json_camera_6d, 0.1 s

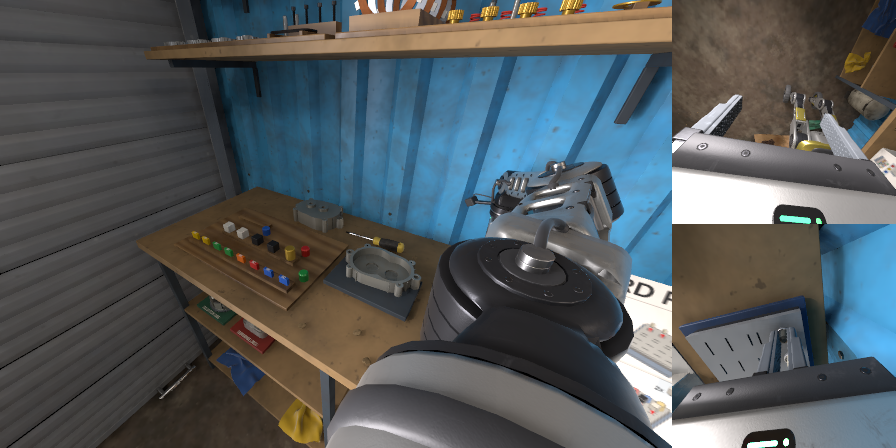R 437 80 713, 0 85 53, 55 -44 71, 11. L -413 228 -77, 0 85 53, 53 -45 72, 110. Base. Head -58 32. Camera 507, 0 -85 -53
{"right": {"position": [0.437, 0.080, 0.713], "rotation": [-0.837, -0.290, 0.465, 0.548, -0.442, 0.710], "gripper": 0.011}, "left": {"position": [-0.413, 0.228, -0.077], "rotation": [-0.849, -0.281, 0.448, 0.529, -0.450, 0.719], "gripper": 0.110}, "base": [0.000, 0.000, 0.000], "head": [-1.013, 0.559]}

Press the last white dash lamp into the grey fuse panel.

{"right": {"position": [0.437, 0.080, 0.713], "rotation": [-0.837, -0.288, 0.465, 0.547, -0.442, 0.711], "gripper": 0.000}, "left": {"position": [-0.413, 0.228, -0.077], "rotation": [-0.849, -0.281, 0.448, 0.529, -0.450, 0.719], "gripper": 0.110}, "base": [0.000, 0.000, 0.000], "head": [-1.011, 0.559]}
